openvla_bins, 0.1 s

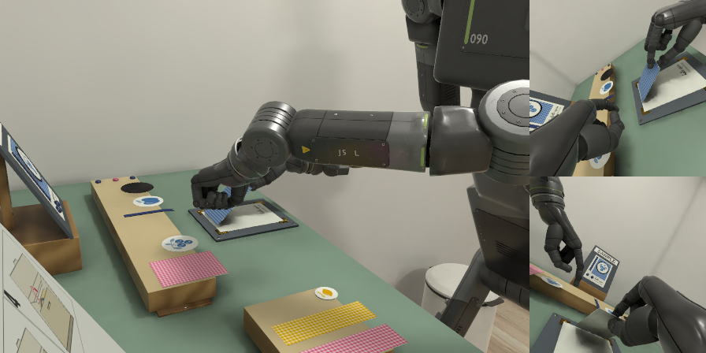R -47 18 971, -72 68 -14, -58 -70 -43, 0, tips 16 40 124, 17 52 125, 6 45 64, -10 43 57, -22 41 52. L -72 77 809, -12 91 40, 67 37 -64, 0, tips 33 -78 95, 29 -110 121, 5 -41 64, -10 -38 59, -22 -38 55. Base. Camera 402, 4 -95 -32

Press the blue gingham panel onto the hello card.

131 132 131 128 128 128 0 128 128 128 128 128 128 128 128 128 128 128 128 128 128 128 129 129 138 128 128 128 0 128 128 128 128 128 128 128 128 128 128 128 128 128 128 128 128 128 128
